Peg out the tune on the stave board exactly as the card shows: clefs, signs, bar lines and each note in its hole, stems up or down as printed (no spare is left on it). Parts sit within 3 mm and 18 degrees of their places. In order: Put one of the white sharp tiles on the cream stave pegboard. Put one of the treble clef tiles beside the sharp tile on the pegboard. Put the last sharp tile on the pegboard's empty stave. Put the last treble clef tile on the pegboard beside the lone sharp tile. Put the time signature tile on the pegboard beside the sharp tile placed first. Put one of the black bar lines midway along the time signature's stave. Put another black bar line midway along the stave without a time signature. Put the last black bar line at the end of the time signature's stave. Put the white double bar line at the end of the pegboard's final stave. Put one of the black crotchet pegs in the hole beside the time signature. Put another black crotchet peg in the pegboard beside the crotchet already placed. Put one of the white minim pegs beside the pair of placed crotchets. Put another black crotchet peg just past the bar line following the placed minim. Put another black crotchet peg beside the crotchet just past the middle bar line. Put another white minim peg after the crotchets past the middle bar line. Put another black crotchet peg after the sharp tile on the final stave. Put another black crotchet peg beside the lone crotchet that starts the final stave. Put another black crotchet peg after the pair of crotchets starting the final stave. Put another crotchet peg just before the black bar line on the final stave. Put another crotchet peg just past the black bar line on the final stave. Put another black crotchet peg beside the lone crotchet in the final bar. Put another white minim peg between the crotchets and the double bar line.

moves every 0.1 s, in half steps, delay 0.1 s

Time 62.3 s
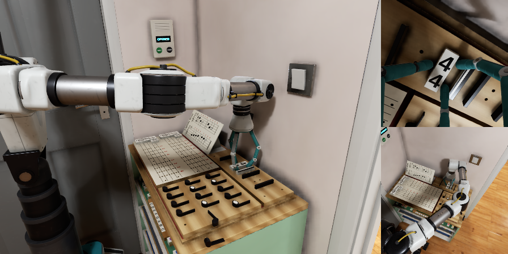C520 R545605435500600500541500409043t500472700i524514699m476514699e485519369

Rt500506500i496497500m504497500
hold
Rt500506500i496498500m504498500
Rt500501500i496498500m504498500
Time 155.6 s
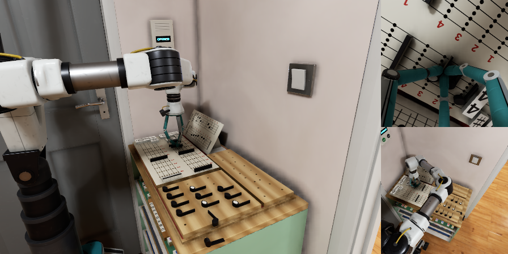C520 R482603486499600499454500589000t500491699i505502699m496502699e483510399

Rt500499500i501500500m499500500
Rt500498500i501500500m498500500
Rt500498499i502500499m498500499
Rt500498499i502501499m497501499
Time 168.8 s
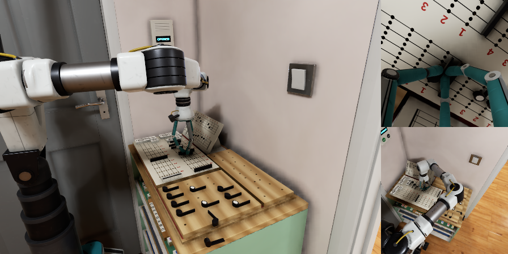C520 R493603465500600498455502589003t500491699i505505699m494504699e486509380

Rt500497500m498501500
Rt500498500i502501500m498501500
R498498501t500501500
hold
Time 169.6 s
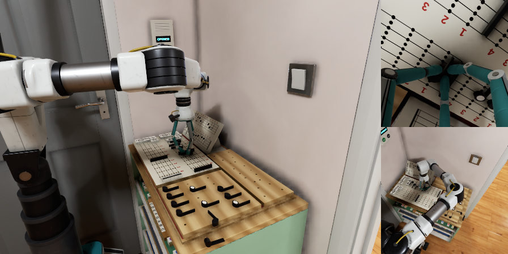C520 R494602465500600498455502589010t500489699i510507700m490506699e486509380

R498472501t500502501i498498500m502499501
R504480501t500504501i496497500m503498501
R512490498502500499500t500504500i496497500m504498500
R520496495t500506500i495498500m505497500
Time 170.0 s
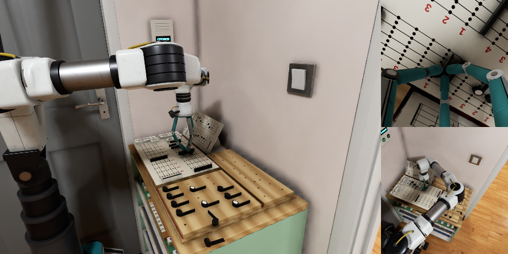C520 R494598465500600498455502589006t500491700i508504700m492505700e486507380

R521498495t500506500i495498500m505497500
R516500497502500499500t500505500i496498500m504497500
R508504499t500505498i493496497m507496497
R502508499t500506497i492495496m508495496
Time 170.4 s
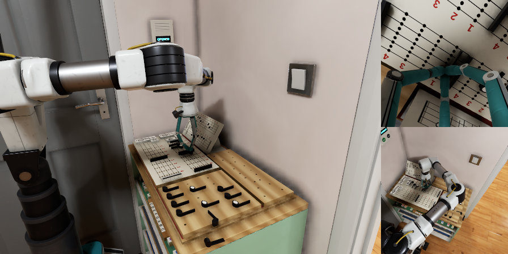C520 R498598464500600500455501589000t500495700i505503701m495504701e486507378

R500512500500502500500i492495497m508495497
R498518501500504500500t500508497i490494496m510494496
R498522501500506500500t500514495i483490493m517490493
R497522499t500517493i479488490m521488490
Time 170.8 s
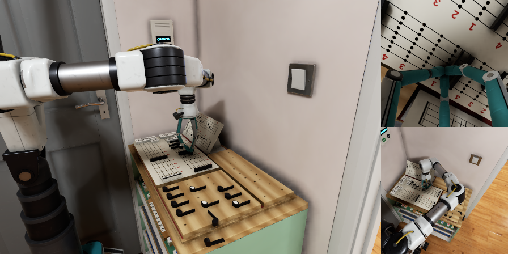C520 R498600464500600500456500590000t500495700i505503700m495503700e486508378

R497520499i479488490
R497516499
hold
hold
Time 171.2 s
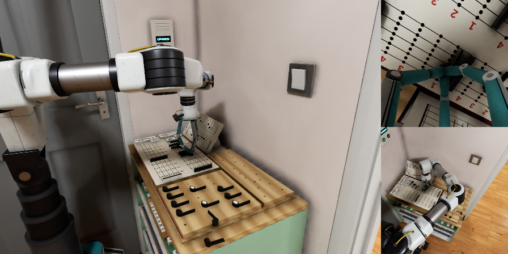C520 R498601464500600501457500590000t500496699i504502699m496502699e486509378

R497510499
R497506499e501498502
R497498499t500510496i486492494m514492494
R497490499498500501500t500499499i498499498m501499498
R497482497498498501500t500491500i507504500m493504500
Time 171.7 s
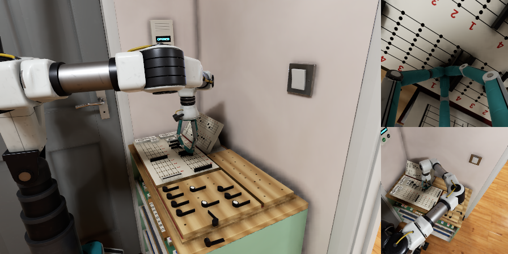C520 R498601464500600500457500590000t500496699i504503699m496503699e486508378

R500476494500490500500t500497500i502501500m498501500
R506478481500470500500t500494501i506504501m494503501
R515484463500448500500t500496500i505503500m495503500
R524490441500418500500
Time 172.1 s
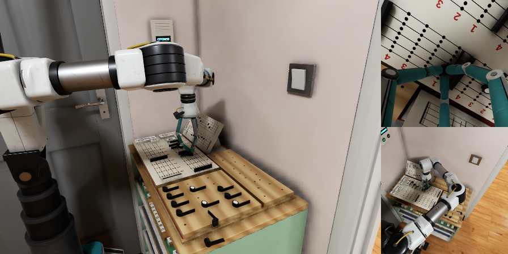C520 R499599463500600500452500587007t500490699i508505699m492505700e486507377

R531492424500394500500t500498500
R535496412500376500500
R537498407500366500500
R539498404500362500500e488504417
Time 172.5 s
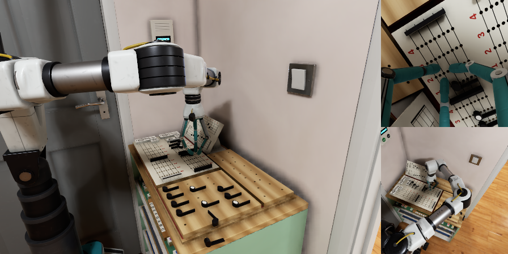C520 R504597451500600500413500549017t500485699i513508699m487508699e485507366

R541498403500360500500e486504422
R541496403499360498500e482500424
R541498403497360499500
R539498404497362499500
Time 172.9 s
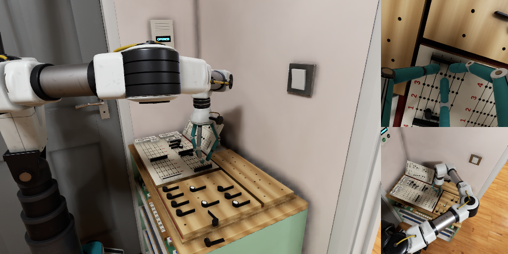C520 R511597435500600500405500470017t500485700i513508699m487508699e483508352

R539500404498362501500
R541500403500362500500
R539500406500362500500
R537500411500368500500
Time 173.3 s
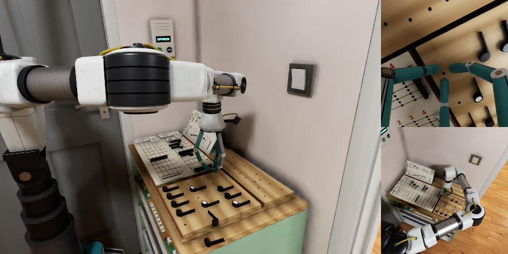C520 R519598418500600500456500410017t500485700i513508699m487508699e479509340

R533504419500380500500e480506456
R526506436500406500500e484500467
R518506454499434498500e487500475
R509502478499462498500e494506487
